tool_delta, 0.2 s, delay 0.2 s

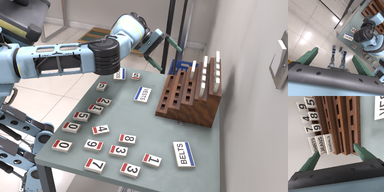R 143 466 940, 78 56 -30, -56 82 7, 109. L -115 210 1113, 0 100 0, 21 0 -98, 110. Base. Camera 594, 5 58 82, 100 -8 0

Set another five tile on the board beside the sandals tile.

R500532464473516594500 L500500500 B500500500
